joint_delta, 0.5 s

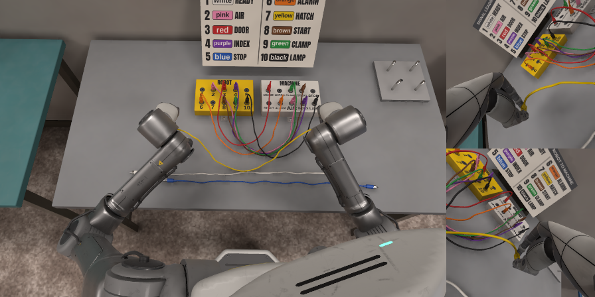R joints 17 13 -25 119 -5 -103 18, 559 -204 153, -6 -25 -97, 99 11 -9, 1, tips 16 38 135, 20 62 136, 7 48 68, -11 47 60. L joints 15 38 -28 125 14 -92 28, 552 299 152, -2 25 -97, -98 17 7, 1, tips 16 -38 134, 17 -62 136, 7 -49 67, -11 -47 60. Torso joints 891. Base. Camera 107 113 1040, 40 1 -92, 2 -100 0

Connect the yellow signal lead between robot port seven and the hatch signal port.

R626493611336756618517499t504530487i502472486m500500500r500500500 L601444597349732586462499t503472488i506529486m500500501r500500500 B500500500
